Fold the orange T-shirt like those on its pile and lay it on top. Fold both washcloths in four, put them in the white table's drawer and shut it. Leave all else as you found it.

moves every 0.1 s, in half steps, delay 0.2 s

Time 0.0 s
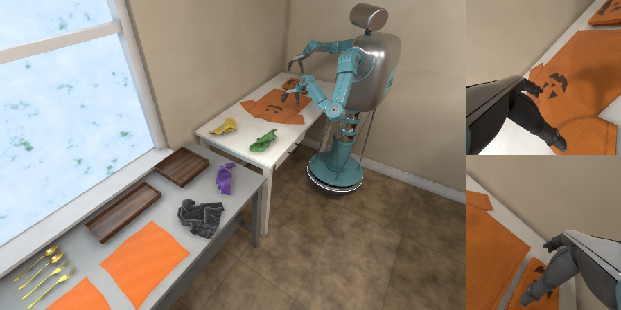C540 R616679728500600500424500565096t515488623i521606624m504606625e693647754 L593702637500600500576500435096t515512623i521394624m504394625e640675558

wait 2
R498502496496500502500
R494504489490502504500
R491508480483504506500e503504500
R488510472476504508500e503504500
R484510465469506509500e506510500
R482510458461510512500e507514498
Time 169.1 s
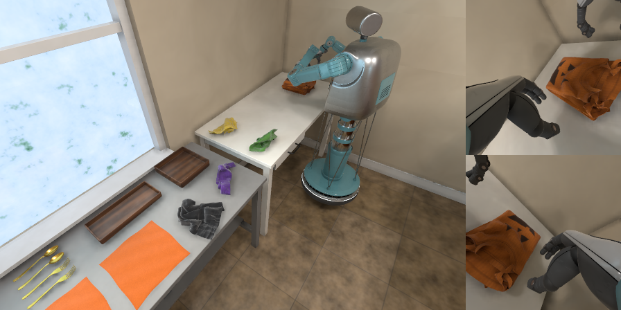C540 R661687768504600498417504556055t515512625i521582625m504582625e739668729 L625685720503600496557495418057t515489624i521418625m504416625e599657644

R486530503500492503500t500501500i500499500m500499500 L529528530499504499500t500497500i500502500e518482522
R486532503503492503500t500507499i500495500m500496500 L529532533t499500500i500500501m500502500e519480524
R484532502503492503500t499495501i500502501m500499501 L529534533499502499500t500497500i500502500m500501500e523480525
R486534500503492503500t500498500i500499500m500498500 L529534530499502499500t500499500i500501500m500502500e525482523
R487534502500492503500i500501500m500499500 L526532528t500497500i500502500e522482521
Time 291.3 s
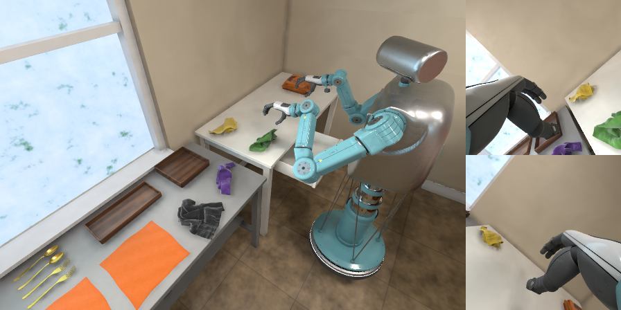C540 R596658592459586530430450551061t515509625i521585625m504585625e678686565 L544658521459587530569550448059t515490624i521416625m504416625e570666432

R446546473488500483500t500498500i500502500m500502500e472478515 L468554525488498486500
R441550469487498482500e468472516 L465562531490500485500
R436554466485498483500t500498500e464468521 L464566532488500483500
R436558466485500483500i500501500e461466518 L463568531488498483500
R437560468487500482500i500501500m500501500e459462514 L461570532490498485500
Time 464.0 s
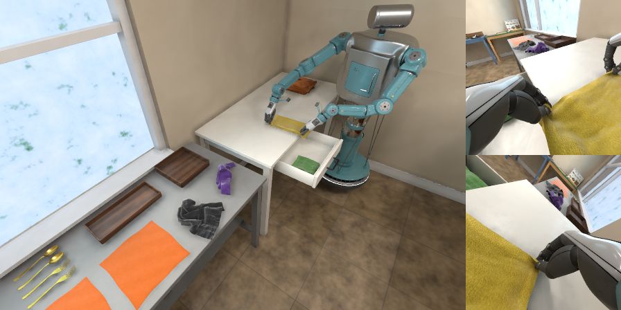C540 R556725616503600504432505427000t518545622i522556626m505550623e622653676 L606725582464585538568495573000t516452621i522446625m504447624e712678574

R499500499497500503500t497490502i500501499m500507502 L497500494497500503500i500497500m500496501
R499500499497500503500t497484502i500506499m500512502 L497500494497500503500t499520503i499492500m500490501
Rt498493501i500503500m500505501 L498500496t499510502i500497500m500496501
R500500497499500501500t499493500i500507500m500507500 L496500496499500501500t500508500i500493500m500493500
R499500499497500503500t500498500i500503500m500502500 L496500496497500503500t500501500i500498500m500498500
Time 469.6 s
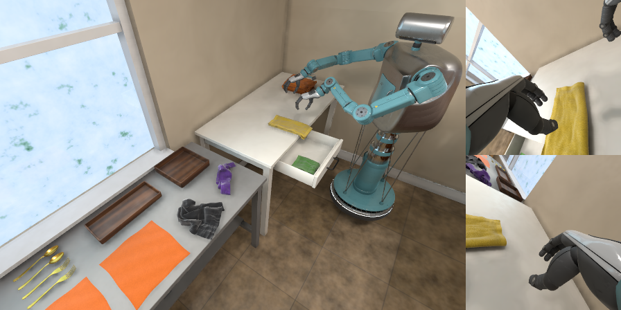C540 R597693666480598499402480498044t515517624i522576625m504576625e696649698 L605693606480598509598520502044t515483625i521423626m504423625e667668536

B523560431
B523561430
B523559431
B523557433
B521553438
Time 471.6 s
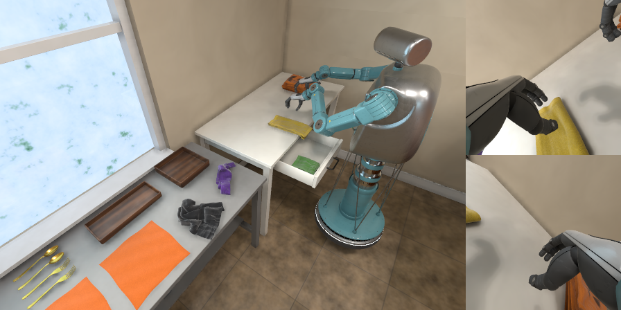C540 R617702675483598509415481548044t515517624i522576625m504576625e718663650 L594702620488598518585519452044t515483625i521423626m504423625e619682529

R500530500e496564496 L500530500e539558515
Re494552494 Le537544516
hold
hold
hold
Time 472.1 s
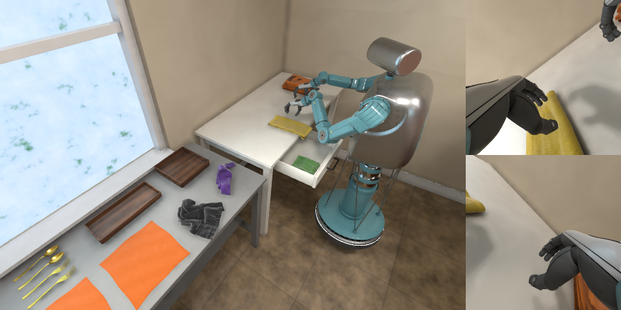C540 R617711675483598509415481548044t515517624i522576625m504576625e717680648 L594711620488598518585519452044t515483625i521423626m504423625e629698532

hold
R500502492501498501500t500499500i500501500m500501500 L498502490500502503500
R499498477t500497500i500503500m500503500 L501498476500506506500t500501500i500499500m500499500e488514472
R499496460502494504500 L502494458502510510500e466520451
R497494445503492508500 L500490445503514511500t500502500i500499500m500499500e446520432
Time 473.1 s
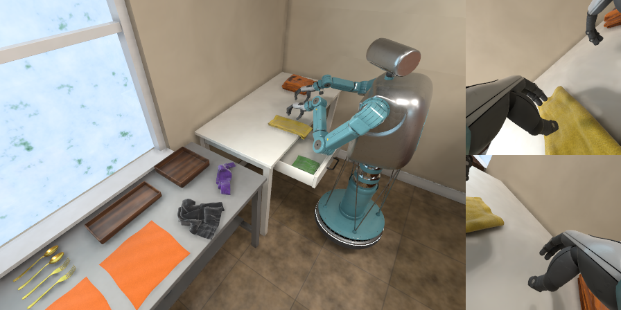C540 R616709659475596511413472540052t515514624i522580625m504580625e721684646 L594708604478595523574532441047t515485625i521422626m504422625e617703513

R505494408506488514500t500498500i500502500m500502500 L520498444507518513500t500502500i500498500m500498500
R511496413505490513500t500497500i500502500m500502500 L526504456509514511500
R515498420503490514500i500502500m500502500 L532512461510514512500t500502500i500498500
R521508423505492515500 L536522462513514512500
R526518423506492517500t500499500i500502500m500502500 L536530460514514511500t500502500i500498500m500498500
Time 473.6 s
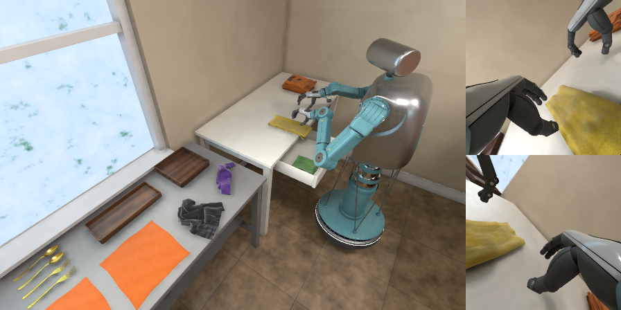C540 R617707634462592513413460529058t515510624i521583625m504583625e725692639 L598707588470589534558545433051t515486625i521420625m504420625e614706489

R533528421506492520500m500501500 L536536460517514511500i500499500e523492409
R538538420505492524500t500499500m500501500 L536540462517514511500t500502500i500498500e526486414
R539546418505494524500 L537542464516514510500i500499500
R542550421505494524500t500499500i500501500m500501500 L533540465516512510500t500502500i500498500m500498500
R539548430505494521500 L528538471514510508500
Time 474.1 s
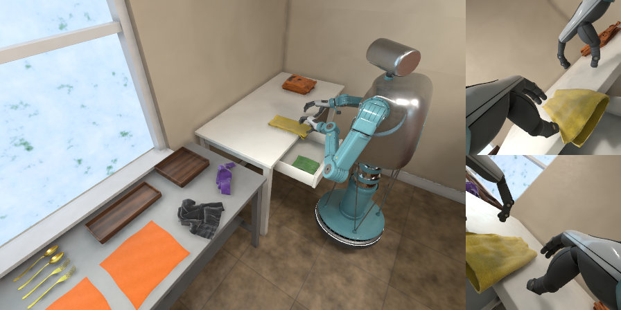C540 R624712613446583514420444520062t515509624i521585625m504585625e737701625 L608714578467579551544561434055t515488625i521418625m504418625e620705466

R534544441505496518500t500498500i500501500m500501500 L523534475512510508500
R524534457505496513500m500501500 L517524483509506505500
R516522471503498508500e525502441 L511516488506504503500
R508512486e512500470 L504508496
Re504500490
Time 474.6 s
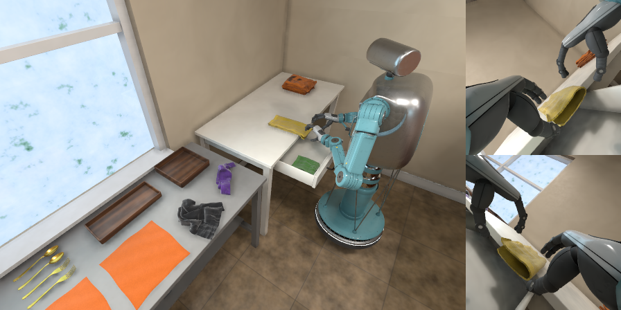C540 R633723596431571514430430514064t515507624i521586625m504586625e754706598 L615723571466570563533571438059t515490625i521416625m504416625e630703453

hold
hold
R497502500t500499500i500502500m500502500 L500504503t500503500i500497500m500498500
R494506500t500498500i500503500m500503500 L500510506m500497500
R492512500 L499518510t500504500i500496500m500496500
R489518500t500498500i500502500m500502500 L499522513
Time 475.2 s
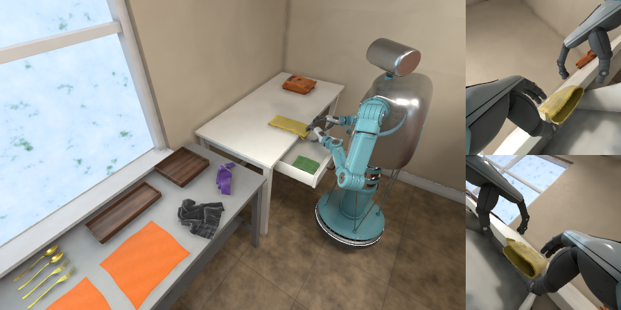C540 R633724594430570514432428514065t515507624i521587625m504587625e756706594 L616725570467569564532572438060t515491625i521416626m504416625e631703452

R486520500t500498500i500502500 L498524514t501504500i500497500m500497500
R484518502t500497500i500502500m500502500 L496526516i500497500m501497500
R484514502i500502500m500502500 L493520516t500504500i500497500m501496500e496508518
R484510502 L493514516
R482506505 L489506517
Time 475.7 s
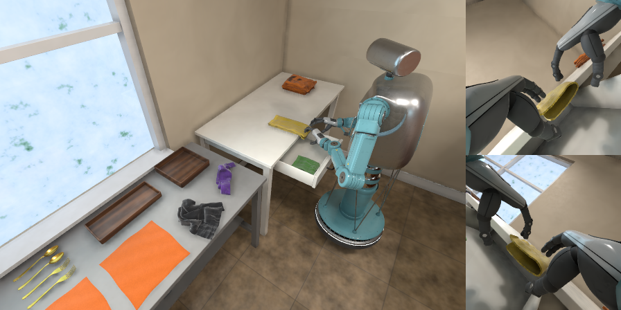C540 R630729594430570514432428514072t515504624i521591625m504590625e753708591 L615730574467569564532572438070t515496625i522411626m504411625e633706456

R478502506 L486502517
R475500509 L481500520
R472500512 L478500523
R469500515 L477500525
R468500514 L477500525
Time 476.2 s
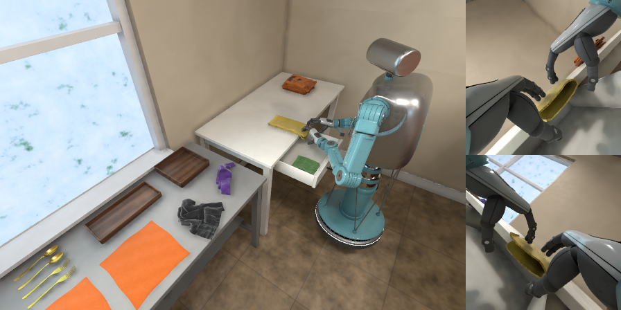C540 R625730595430570514432428514074t515502624i521592625m504592625e747710593 L612732578467569564532572438075t515498625i522409626m505408625e631707460

R472500512 L476500522
R476500510 L479500519
R483500509 L486498514
R489500506t501502500i500497500m500498500 L492500509t500499500i500502500m500503500
R494500503t501506500i500496500 L496500504t500498500m500501500
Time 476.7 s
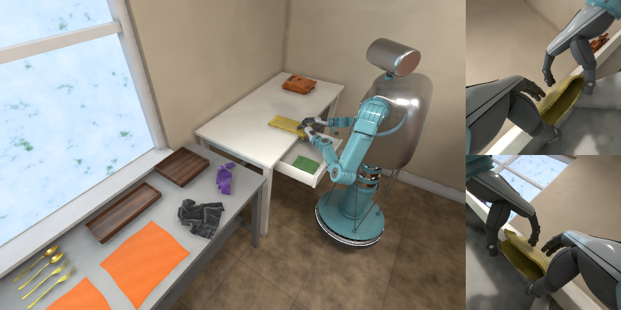C540 R617730599430570514432428514074t515502624i521592625m504592625e740712597 L606732585467569564532572438075t515498625i522409626m505408625e628708466

R500498500t500502500i500498500m500498500 L500500500t501486500i499509500m500505499
R503498500t500505500i500496500m500498500 L503498497t500497500i500504500m500504500
R506498500t500515500i500489500m500494500 L503498494t500498500i500504500m500505500
R507498498t500504500i500495500m500495500 L503496494t500500499i500502500m500501501
R507498498t500503500i500496500m500495500 L504496493t500487499i500508500m500503500
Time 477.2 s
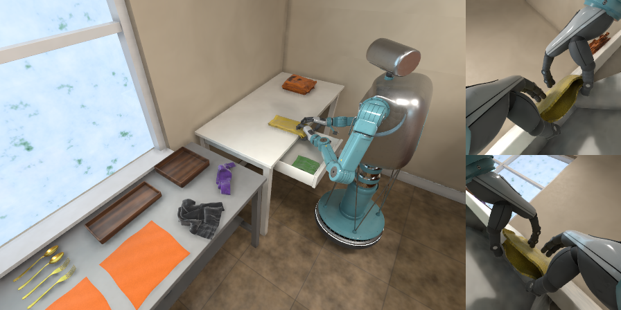C540 R616730599430570514432428514068t515506624i521588625m504589625e738712598 L605732586467569564532572438062t515490625i521415626m505412625e627709467

R507498498t500501500i500498500m500499500 L504496493t500498500i500503500m500505500
R508498500t500510499i500493500m500497500 L504496493t500496500i500504500
R508498500t500501500i500498500 L503496494m500505500
R507498498t500502500i500497500m500495500 L504496496t500493499i500505499m500501499
R506500500m500495500 L504496496t501480497i500513498m500506499
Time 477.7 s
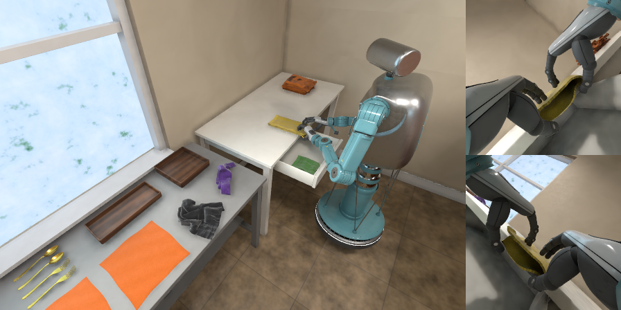C540 R618729599430570514432428514050t515516624i521579625m504584625e740712598 L606731584467569564532572438052t515487625i521420626m505418625e627708465

R504500501t500504500i500495500m500495500 L503498494t500497500i500504500m499505500
R503500500m500495500 L501498496t500501501i500501501
Rt500504500i500495500m500495500 Lt499503501i500500501m500504501e491496497
R503500500t500504500m500495500 L500500497m500504500
Rt500504500i500495500m500495500 L500500497t500496500i500504500m500505500
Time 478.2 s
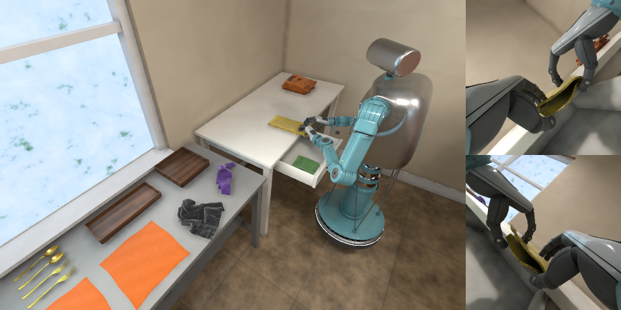C540 R619729599430570514432428514040t515520624i521573625m504576625e742711598 L606730583467569564532572438036t516478624i521428625m504425625e627708464

R503500500t500504500m500495500 L501498499t500496500i500503500m500505500
Rt500509498i500494499m500497499 L501498499t501489498i500508498m500504499
Rt502524493i499485495m500492497 Lt502474492i499518495m500509497
Rt503532488i499479493m500489496 Lt503470488i499521492m500510496
Rt503526489i499483494m500489497 Lt502478491i499515494m500509497
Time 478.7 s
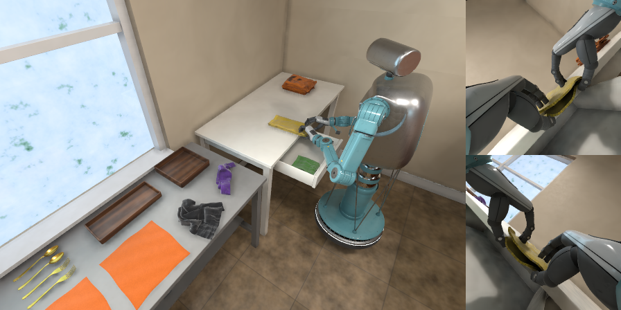C540 R620729599430570514432428514027t515526624i521567625m504569625e742711598 L607730582467569564532572438025t515473624i521434625m504432625e626707464

R501500501t502517493 L499500499t501487495i500512496m500505499
Rt502518492i500485495m500495499 Lt502484493i500514495m501504499
Rm500495499 L500500497t502482492i499517494m501505499
Rt503521490i500482493m501493498 Lt502478489i498519492m500507498
R501502501t502521490i499482493m501493498 L499500499t502476488i499521491m500508498
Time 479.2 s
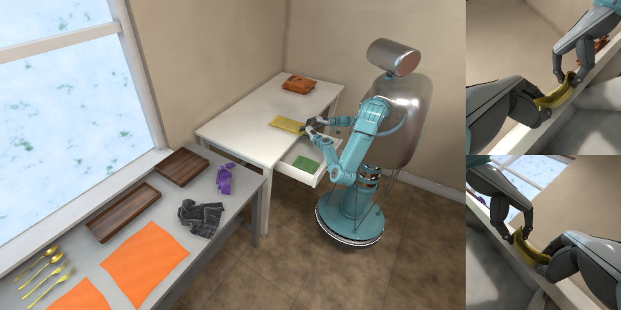C540 R620729599430570514432428514002t516542621i520558623m504559623e742711598 L607730582467569564532572438003t517459621i521441624m504440622e626707463

Rt502524488i499479491m500492497 L499500499t504474486i500523490m500508497
Rt503528485i499477489m500491496 Lt505472486i503524490m501508497
R502500504500500500500i501476489m500491496 L497500497t505471485i502525489m501508497
Rt505529484i502475489m501491496 Li498525488m500509496
R501502501m501490496 Lt502470483i497526488
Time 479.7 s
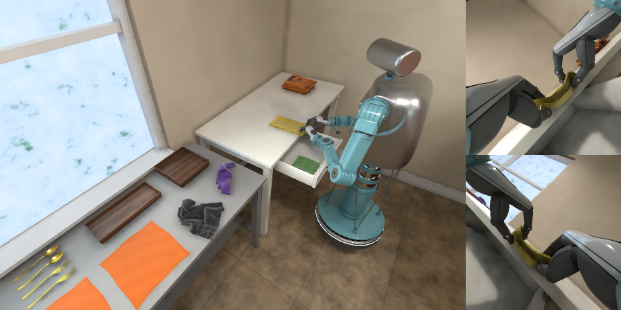C540 R620729599430570514432428514000t515542621i517558624m504556623e743711598 L607729582467569564532572438001t518458621i522442624m504444623e626707463

Rt504530483i500475488 Li498527487m500509496
Rt503531483i498475488m500490496 Lm501509496
Lt503469483i498527487m501509496
Ri498474488
Rt503532482m501490495 Lm500509496
Rt503533482i497474487 Lt503468482i498528486m500510495
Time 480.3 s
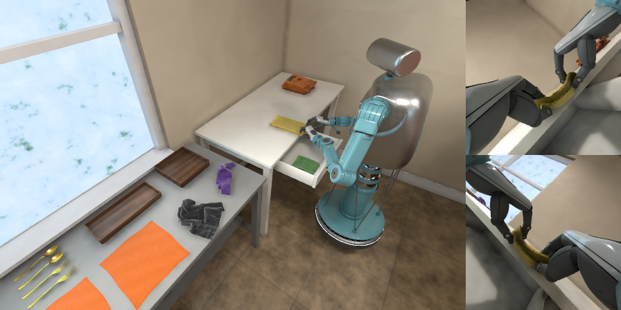C540 R620729599429569514432428513000t518541622i522557625m504555624e743711598 L607729581467569564532572438000t517458622i521442625m505445623e626707463

Ri497474487m501489495
hold
R499500501
R496494502500500497500t503534481i497473486 L497494500499500499500
R494488503498500496500 L494486503496500499500
R490478504498500493500 L490476504494500497500
R489468506498500490500 L492468506493500496500
R489466506498500490500 L489466506489500495500
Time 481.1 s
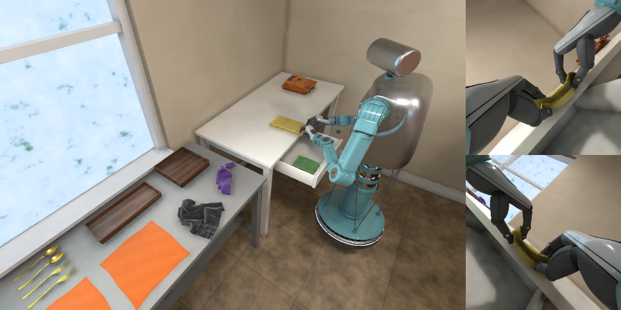C540 R620728599431571514431429514000t518541623i522557625m505554624e742711601 L606728581467570563532571437000t518458622i522442625m505446623e624706463

R489466506498500490500e469486556 L487468507489500495500
R486468509498500487500e463486553 L486470509489500495500
R485472510497500486500 L488472510487500493500t503467482
R483474512497498486500 L483472512487500493500
R481472515497498483500m500489494 L481472515486500492500
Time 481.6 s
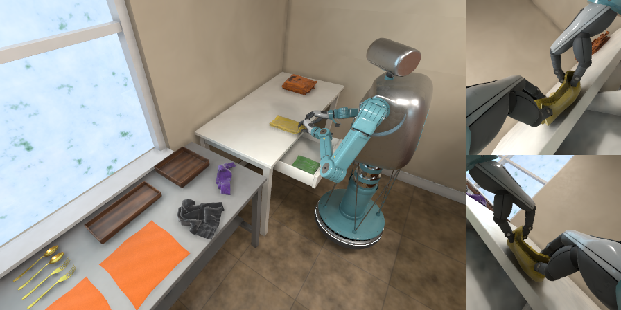C540 R617719601438577513424436515000t518541623i521557625m505554624e734708615 L603720583470577556535564431000t518459622i522442625m505446623e614702467

R478474518497500483500 L478474518486500492500i497529486
R476474519497500483500i498472486 L478476518484500490500t503467481
R475476518497500480500 L476478519483500492500i497529486m500510496
R474478519497500480500i498472486 L474480519483500492500
R472482520497502480500t503535480m501489494 L472482520483500492500t503466480
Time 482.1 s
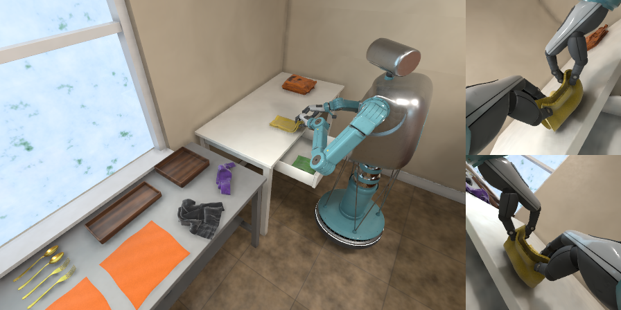C540 R612713605450586510416449516000t517541623i521556625m504554624e722704624 L599713587476586545540551424000t518459623i522442626m505446623e603698476

R469484523497502480500 L469484523481500491500t503465480i497529485m501510495e463470545
R468484525497500480500 L467486523481498491500e464468546
R467486526497500480500 L465486525481498491500
R467488526497500480500 L465490525481500491500
R467492526497502480500 L465492525483500489500
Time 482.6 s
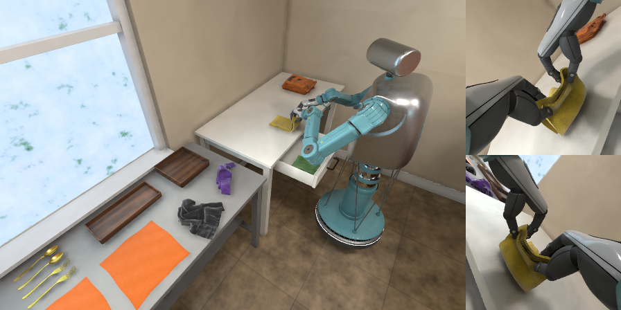C540 R605708610466594507408466518000t518541623i521556626m506553624e706698630 L592709592484594530543534416000t518459623i522443626m505447624e593690488

R467498526495502482500t503536480 L467498523484498490500
R468502525497500483500 L467502523484498493500
R470506526497500483500 L467508523484498493500
R468510525497502483500m499489494 L468510522486498492500
R471512525498502484500t503536479 L469514521487498493500
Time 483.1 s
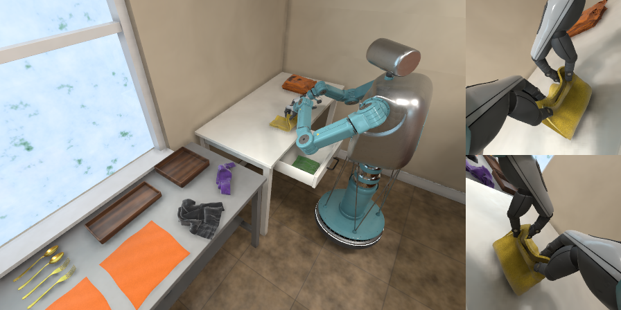C540 R597707616483599503403483518000t518541623i521556626m506553624e693691632 L584708598492599515545517412000t518459623i522443626m505448624e589684500

R472514523498500487500i498472486m500488494 L468516519487500493500
R474516522498500487500 L469516518489500495500
R476518522498502487500 L472518518490498496500
R478520520498502490500t503537479 L474522516490498496500
R478524520500502492500 L475524515491498497500
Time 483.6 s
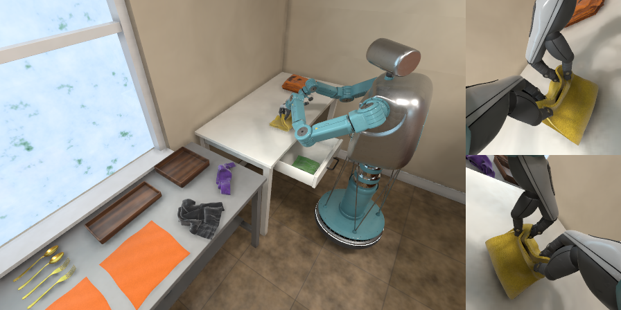C540 R590710621497600500402497519000t518540624i521556626m506553624e683685631 L577711604499600503545503411000t518460623i522443626m505448624e588679509

R479528519500500492500 L475528515491498497500
R479530519500500492500 L473532513491498497500
R481530517500502492500 L476532513493500499500
R483530517500502494500 L479530510494500497500
R489522514500500497500 L483524506496498499500
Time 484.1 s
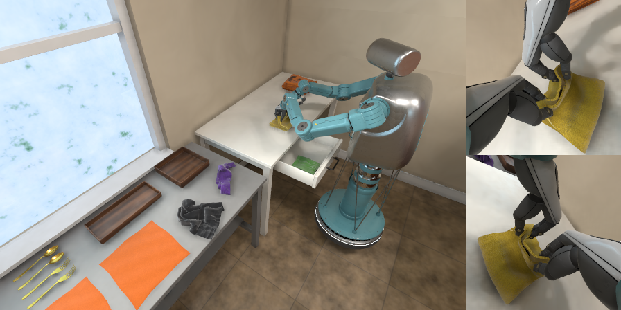C540 R584716625506600498402506518000t518540624i521555626m506553624e676681628 L571717608503600495546494411000t518460623i522443626m505448624e590676517

R493516510500500497500 L489518503497498500500
R499510507
R500506506
hold
hold
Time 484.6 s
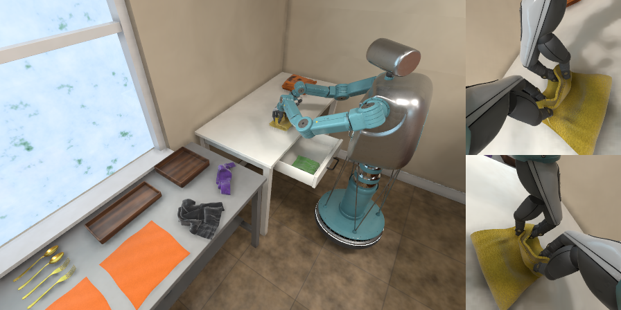C540 R581720627510600497402510518000t518540624i521555626m506552624e672679626 L569721610505600491545490411000t518460623i522443626m505448624e591676522

R502504504 Li497529486
R503504503t501529486i498479490m499493496 L497506494t501473487i498522490m500506497
R506504503t499510496i499493496m499501499 L500506494t499490497i499509497m500499500
Rt497498500i500501499m498504501 Lt497502500i499500499m499495501
Rt497492501i499506500m499509501 Lt497508501i500495500m499490502
R500504503t496494501i500502500m499505501 L496504499t497505500i500499499m500495501
R497504500501502501500t497489500i499507499m500508500 L496504502t497509500i500494499m500493500
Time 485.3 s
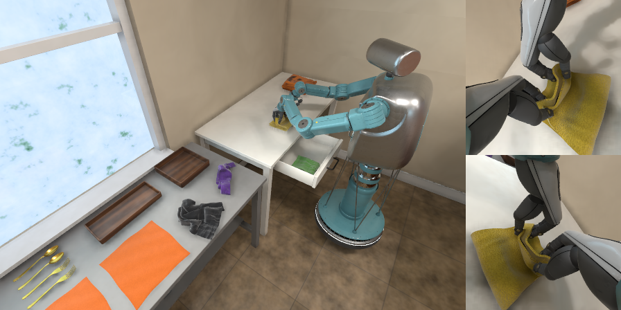C540 R582720627510600498402510519002t518539624i521557625m505555624e673679626 L569721610504600492545490411002t518461624i521442626m504445624e591676521

R494502500t499497500i500502500m500502500 L497502506501500501500t499503500i500497500m500498500
R493502502500500503500t500494500i500506500m500506500 L497500506503500503500t500506500i500493500m500494500
R493500502502500504500t501498500i500502500m500502500 L497500506504500501500t501502500i500497500m500497500
R493500502502500504500t501494500i500506500m500506500 L497502506504500501500t501506500i500494500m500494500
R492500503502500504500t500498500i500502500m500502500 L496502507504500501500t500502500i500498500m500498500
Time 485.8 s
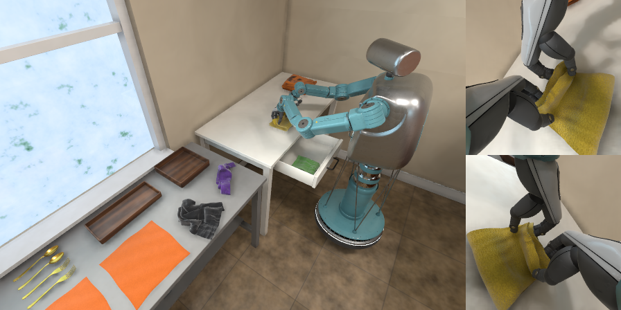C540 R581721627509600498402509519019t515529625i521564625m504564625e672679626 L568722610503600492546491411019t514470624i521436625m504436625e591676521

R492502503502500504500t500494500i500506500m500506500 L496500507503500503500t500507500i500494500m500494500
R493502502502500504500t500498500i500502500m500502500 L496500507503500503500t500503500i500498500m500498500
R493500502t500493500i500507500m500506500 L496500507504500501500t500507500i500494500m500494500
R493500502499500504500t500498500i500502500m500502500 L496500507504500501500t500502500i500498500m500498500
R493496502500500506500t500494500i500505500m500505500 L497496506504500501500t500505500i500495500m500495500
